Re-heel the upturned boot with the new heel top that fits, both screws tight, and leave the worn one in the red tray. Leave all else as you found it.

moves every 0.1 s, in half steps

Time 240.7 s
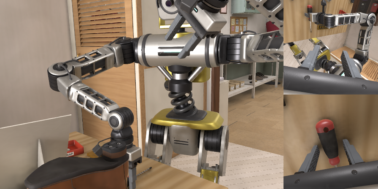C512 R483612446500600500422500563055e430530488 L520505419455571554455429555050e600505415

R500414500
R500396500
R500396500
R500396500
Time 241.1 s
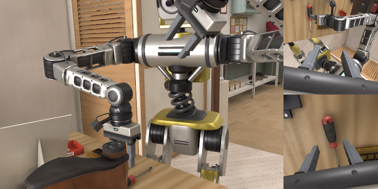C512 R483591446500600499422501563055e427519489 L520505419455571554455429555050e600505415

R498402501
R500440500
R500482500
hold
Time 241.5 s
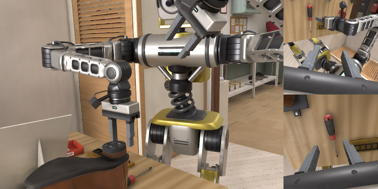C512 R483577446500600499422500563055e426513490 L520505419455571554455429555050e600505415

hold
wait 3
R500502500
hold
hold
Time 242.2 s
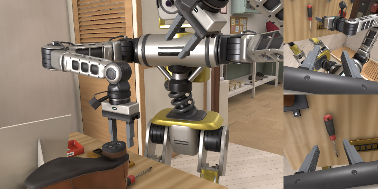C512 R482577446500600500422500563055e426513490 L520505419455571554455429555050e600505415

hold
hold
hold
hold
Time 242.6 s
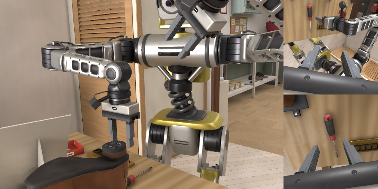C512 R482578446500600500422500563055e426513490 L520505419455571554455429555050e600505415

hold
hold
hold
hold
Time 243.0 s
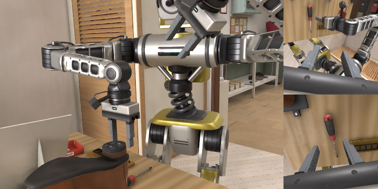C512 R482578446500600500422500563055e426513490 L520505419455571554455429555050e600505415

done
